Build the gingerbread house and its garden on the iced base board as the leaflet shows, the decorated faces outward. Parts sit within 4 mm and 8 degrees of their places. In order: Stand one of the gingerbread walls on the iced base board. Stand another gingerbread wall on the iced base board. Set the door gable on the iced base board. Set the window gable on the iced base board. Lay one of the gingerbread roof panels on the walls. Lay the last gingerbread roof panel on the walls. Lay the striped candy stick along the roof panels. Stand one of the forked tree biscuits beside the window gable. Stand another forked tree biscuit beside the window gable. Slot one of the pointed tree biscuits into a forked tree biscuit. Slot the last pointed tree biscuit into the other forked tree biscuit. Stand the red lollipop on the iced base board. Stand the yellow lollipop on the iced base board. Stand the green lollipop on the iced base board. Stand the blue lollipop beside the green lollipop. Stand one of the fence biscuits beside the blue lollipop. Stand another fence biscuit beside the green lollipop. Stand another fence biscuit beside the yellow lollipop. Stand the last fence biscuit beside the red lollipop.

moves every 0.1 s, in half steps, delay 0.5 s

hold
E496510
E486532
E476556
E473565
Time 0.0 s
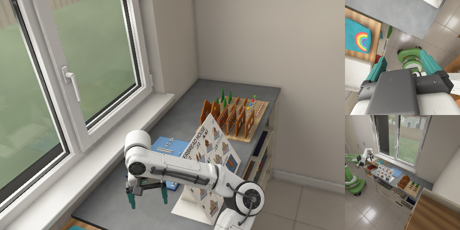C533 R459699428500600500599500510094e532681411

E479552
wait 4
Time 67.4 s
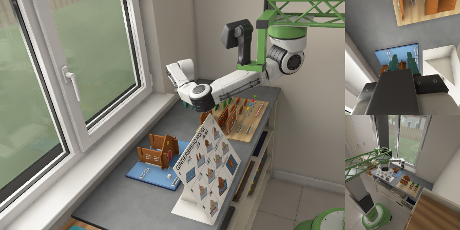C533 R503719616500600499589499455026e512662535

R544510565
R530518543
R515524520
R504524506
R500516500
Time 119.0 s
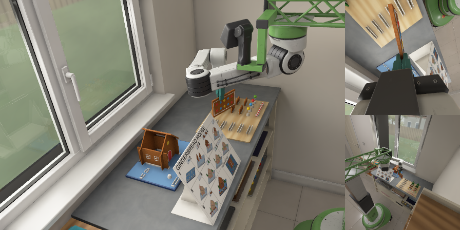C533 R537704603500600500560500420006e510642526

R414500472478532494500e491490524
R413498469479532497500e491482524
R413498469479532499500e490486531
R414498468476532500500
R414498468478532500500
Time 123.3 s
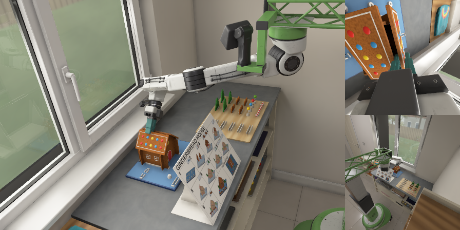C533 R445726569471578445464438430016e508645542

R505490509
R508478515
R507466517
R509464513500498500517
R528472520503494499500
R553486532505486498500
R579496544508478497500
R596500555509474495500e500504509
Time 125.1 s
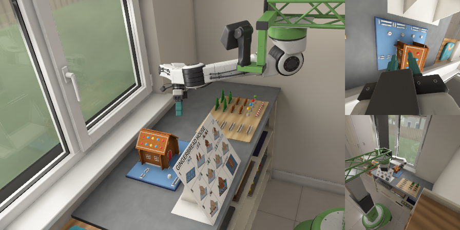C533 R487719596495587452492451413030e507642546

R603500563513472502500e505526536
R601502562513472502500e506526534
R599502561512472503500e509528542
R599500561512472503500e511524547
R599500561512470503500e513522553
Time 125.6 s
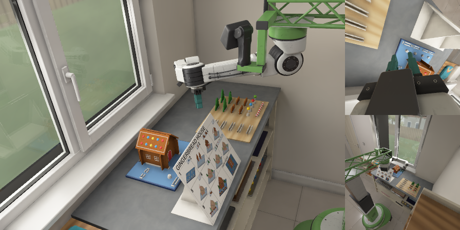C533 R515719612506592462516462409030e508645553

R599500561511470505500e514518558
R599500561511472505500
R597500562511472505500
R597500562510472507500
R598502560510472507500
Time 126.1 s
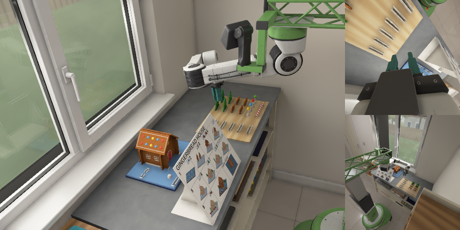C533 R542719628511596475540472413030e510651564

R598510560510472507500
R594522558509472509500
R589538556507474508500
R584552551507476508500
R577566548507478508500
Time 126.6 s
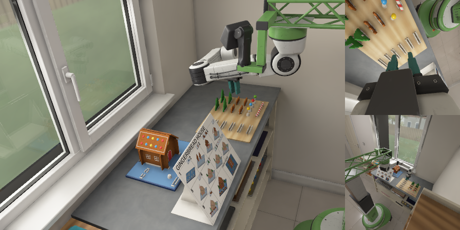C533 R568720645510599487563483425030e515657582

R571574545507478508500
R562584541505480507500
R554588535504484506500e562542536
R539590525505488504500e553540523
R524586516e540538510
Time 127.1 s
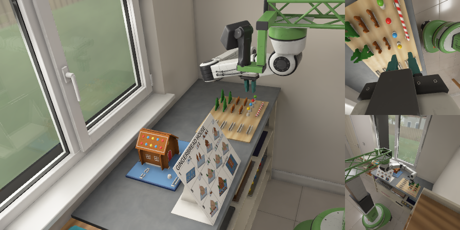C533 R592729659505600495581493441030e529663602

R508566506502496501500e524530500
R502540501
R500518500
hold
hold
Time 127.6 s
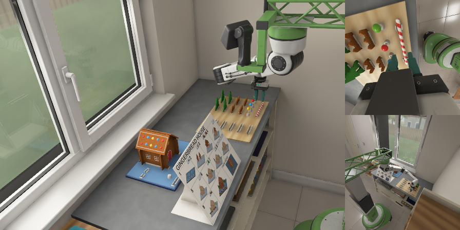C533 R607754669500600500589500454030e548677614

hold
hold
R498516499
R498532499
R500536500
R500528500
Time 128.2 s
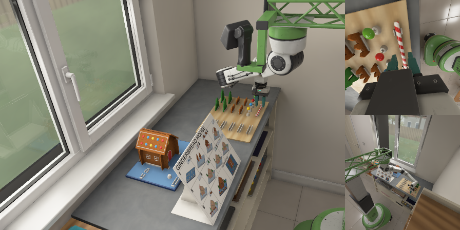C533 R608760669500600500589500455030e550680614

R500516500
hold
hold
R501500498500500500470
hold
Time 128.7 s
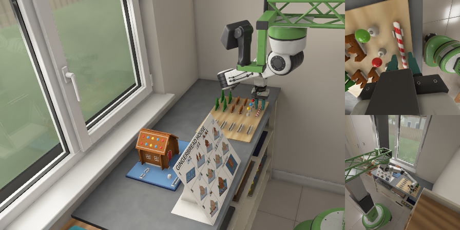C533 R607767669500600500589500455030e552683613

hold
R500498500
hold
hold
hold
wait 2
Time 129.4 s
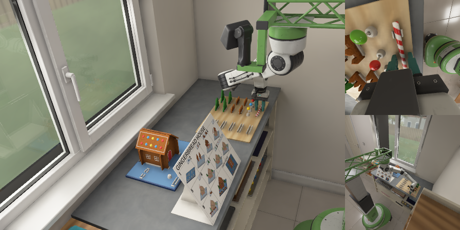C533 R607767669500600500589500455026e552683613

hold
R500480500
R498456499
R493428497500498500500e471464504
R485410490500496500500e461454499
R468404478500492500500e450454485
R453408469498486499500e441460470
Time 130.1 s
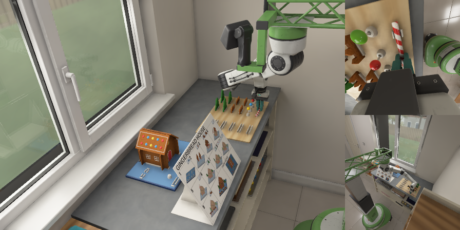C533 R607767669500600500589500455010e552683613

R440416463498482499500e438464459
R436422458500480500500e438464453
R432426456500480500500
R430428456497480501500
R428432452497478501500
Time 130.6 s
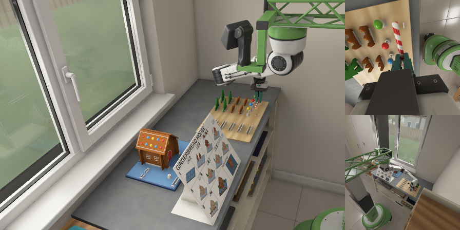C533 R604748667500600501591500458010e543674612

R424438450498478499500
R419452448500476500500e450474419
R413466445500474500500e456476412
R410482442498474499500
R409492441498474499500
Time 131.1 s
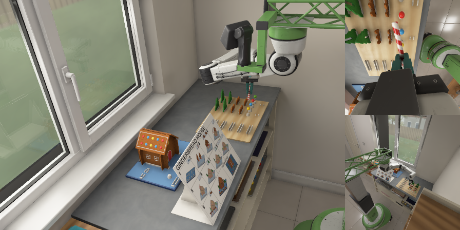C533 R584725654500600500597500476010e524663595

R407500440499472502500
R407500440499472502500e484494399
R409500441500472500500e489490402
R408500443500472500500
R406500442500474500500
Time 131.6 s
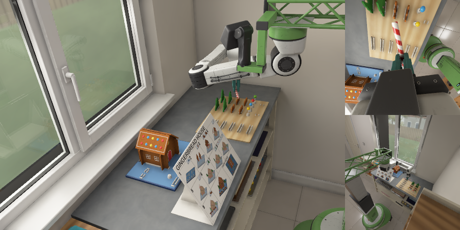C533 R561716640501600500600499499010e512659570

R407498440500474500500
R409498441499472502500
R409500441499472502500e510490432
R409500441500474500500e511486434
R407498440500474500500e512488442
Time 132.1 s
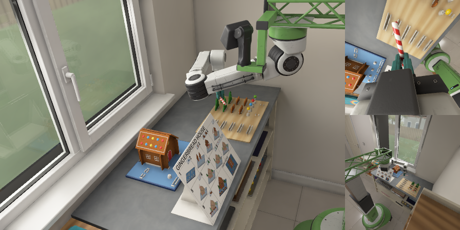C533 R536716624500600500597500525010e510658543

R407498440500472500500e513492449
R409500441499472502500
R409500441499472502500
R408498443500472500500
R406498442500474500500e507488477
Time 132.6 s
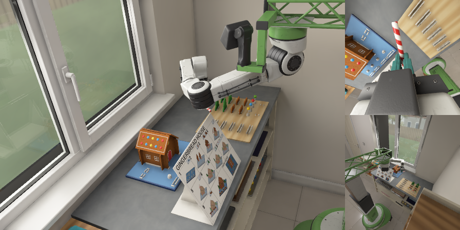C533 R514716610500600500589500546010e512656527

R409500441499474502500
R409500441499472502500
R409500441500472500500
R410498442500474500500
R415500446499476502500e492486512
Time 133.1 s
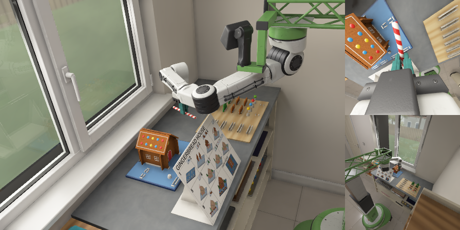C533 R489716594500600500574500567010e516655516

R433508459499480502500
R456516472499486502500
R479524488
R493524497
R500516500
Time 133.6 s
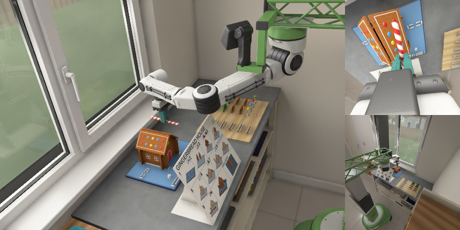C533 R464716578501600500555499584010e516654514

hold
hold
hold
R502502501
R500506500
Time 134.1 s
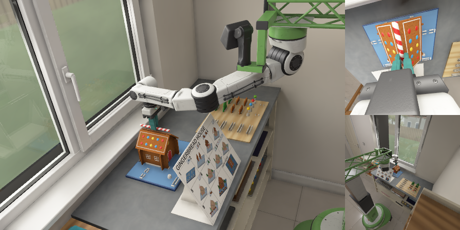C533 R453721571500600500546500589010e515654517

R500508500
R500508500
R500510500
R500510500
hold
hold
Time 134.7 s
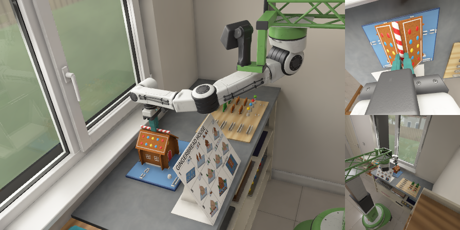C533 R453722571500600500546500589010e515655517

hold
R500500500500500500511
hold
hold
hold
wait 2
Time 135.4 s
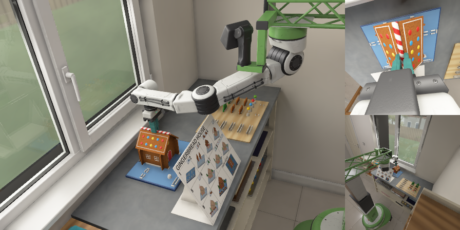C533 R453724572500600500546500589010e515657518

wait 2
R502476501
R506460505
R524468525500508500500
R543490549500518500504e496492505
R559498571500524500500
R568498581500526500500
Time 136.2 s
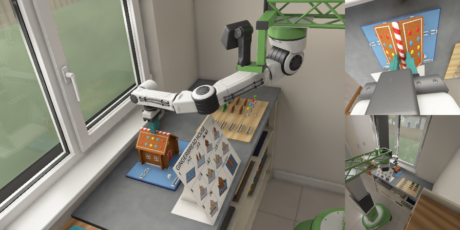C533 R453725572500600500546500589021e515657518

R572500585500528500500
R572500585500530500500e491506533
R573500584501530498500e488500539
R572498586501528498500e487500545
R572498586500528500500e487500549
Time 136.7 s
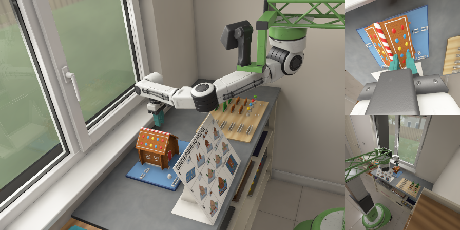C533 R462719581500600500555500583024e514654518

R573500584500530500500
R573500584500530500500
R572500586501528498500
R572500586501528498500e493500574
R572500586500528500500e495496575
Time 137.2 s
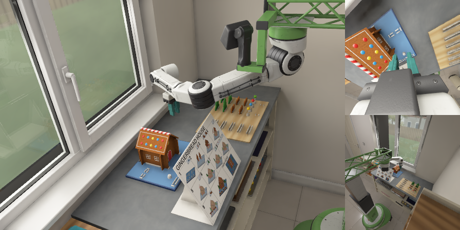C533 R481719604500600500575500566025e512655527

R572498586500528500500e500498580
R572498586500530500500e504500584
R571498583500530500500e509500584
R573500584502528501500e512500586
R572500586502528501500e518498588
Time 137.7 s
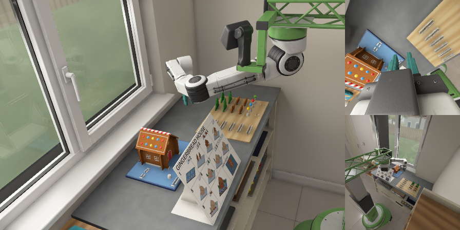C533 R502719628500600500591500541025e509656549

R572500586500528500500e523496591
R572498586501528498500e529498592
R573498584501530498500e535498590
R573498584502530501500e540498588
R572500586502528501500e546496589
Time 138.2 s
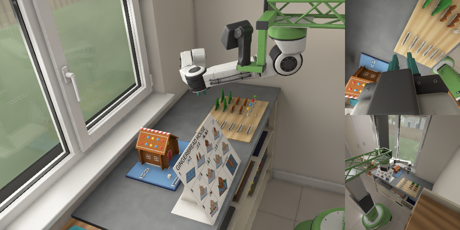C533 R520719649500600500598500518025e511656567

R570502585500528500500e554496590
R571506583500528500500e561496587
R570520580502528501500e566504580
R565538578502526501500e573514575
R558560568502524501500e574522564
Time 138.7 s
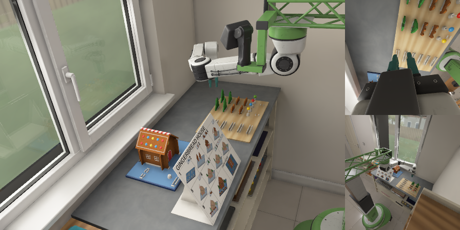C533 R539719672500600500600500491025e520655592

R550576557502520501500
R534582541502514501500
R521580526500508500500
R507560512
R503538504
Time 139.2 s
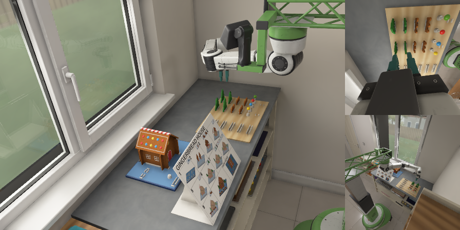C533 R558723694500600499594500466025e537656615

R500518500
hold
hold
hold
R498500499
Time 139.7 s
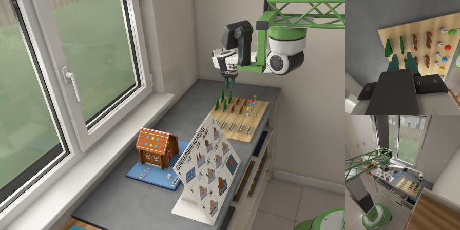C533 R567744704500600499589500455025e555665625

hold
R498500499
R498500499
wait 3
R504500497 B501500500
R508500497 B503501500
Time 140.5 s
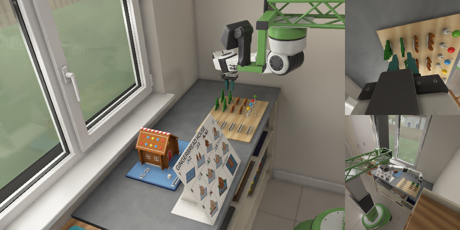C533 R566745704500600500589500455025e555665625

R510500498 B505502500
R515498496 B507502500
R520498496 B509502500
R522500495 B510503500
R525500494 B512503500
R528500493 B513503500
R529500496 B514504500
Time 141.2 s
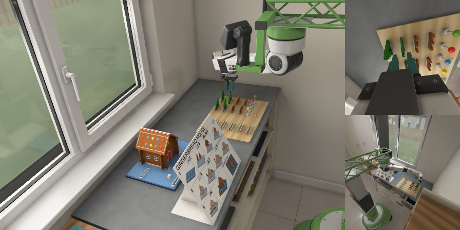C533 R566745703500600500589500455025e552666625

R530498492 B515504500
R530498492e501496503 B515504500
R529500494500502500500e503496504 B515504500
R529498494e504498502 B515504500
R529500494 B514504500
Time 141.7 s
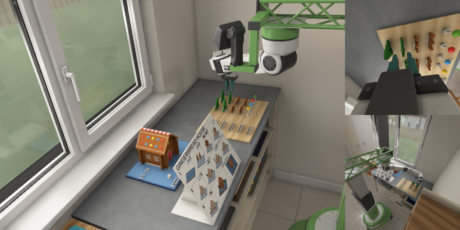C533 R566746704500600500589500455025e546667626

R528500493 B513504500
R525500494 B512503500
R522500495 B511503500
R520500496 B509502500
R513498495 B507502500
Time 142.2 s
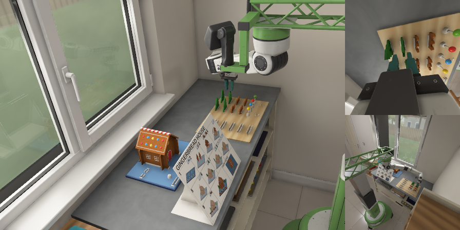C533 R566745704500600500589500454025e539666628

R512500499 B505502500
B503501500
R503498499
hold
hold
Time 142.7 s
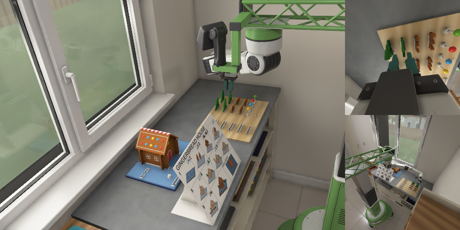C533 R566745704500600500589500454025e534667630

R500500500
hold
hold
R504520500
R507540499
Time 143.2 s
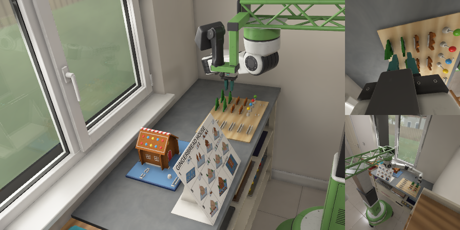C533 R566745704500600500589500454025e533667630

R507544499
R500532500
R500518500
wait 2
R500500500500500500474
hold
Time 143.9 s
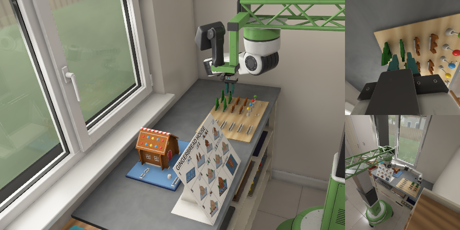C533 R567753703500600499589500454025e537671631

hold
R501498498
hold
hold
hold
hold
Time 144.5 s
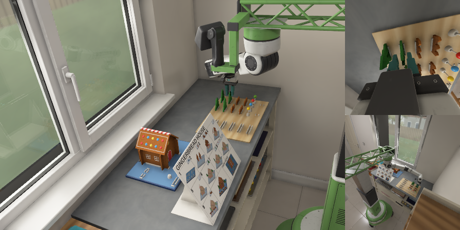C533 R567754704500600500589500454021e537672631

hold
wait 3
R502498501
hold
hold
hold
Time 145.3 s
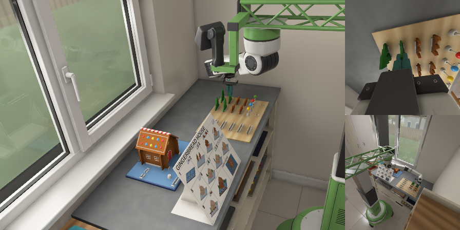C533 R567754703500600500589500454005e537671630

R498478499
R496452498
R490424489e458462491
R481408475500498500500e440454482
R468404460e430456471
R457410446e423462457
R451416436e423466448
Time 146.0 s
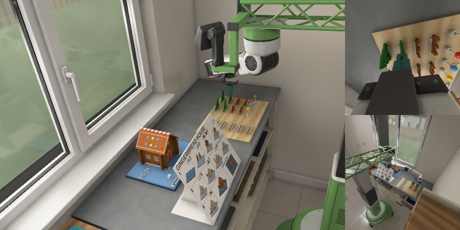C533 R567753703500600500589500454005e536671630

R448420433e426464442
R446422432e431462440
R445424429e436462438
R442430426
R440440422
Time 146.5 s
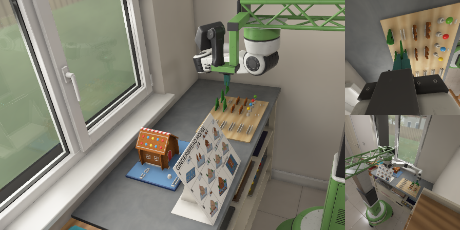C533 R560730696500600501589501455004e520660624

R433458417
R431474414e448488404
R428490410e454492398
R429498408e461498392
R429500408e469502390
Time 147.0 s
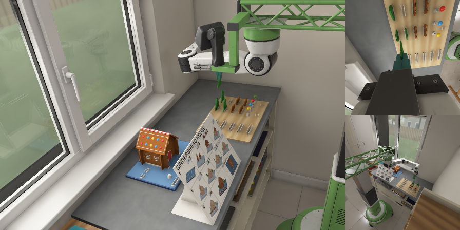C533 R544708675500600501589501455004e499650603

R429498408e476498389
R428500410e483498388
R428500410e490498387
R428500410e497496386
R428498410e504494389
